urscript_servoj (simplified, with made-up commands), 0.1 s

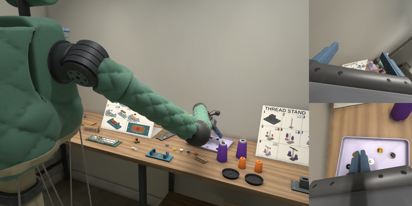R joints 38 40 -41 71 12 -94 -80, 868 -599 59, 7 -65 -76, -100 -10 0, 3. L joints 38 79 -18 112 -58 33 -12, 758 456 679, 71 -69 -12, -63 -71 33, 110. Torso joints 824. Base. Camera -615 -808 711, 87 39 -29, 41 -91 -1
right: servoj([0.6715, 0.6968, -0.7119, 1.2449, 0.2040, -1.6321, -1.3947])
right: rq_move(248)
left: servoj([0.6604, 1.3870, -0.3195, 1.9478, -1.0079, 0.5792, -0.2045])
left: rq_move(0)
set_torso([0.824])
set_base([0.000, 0.000, 0.0000])

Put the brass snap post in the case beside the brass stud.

right: servoj([0.6108, 0.7358, -0.7305, 1.4203, 0.2120, -1.6627, -1.4134])
right: rq_move(255)
left: servoj([0.6635, 1.3836, -0.3225, 1.9449, -1.0112, 0.5813, -0.2035])
set_base([0.000, 0.000, -0.0003])
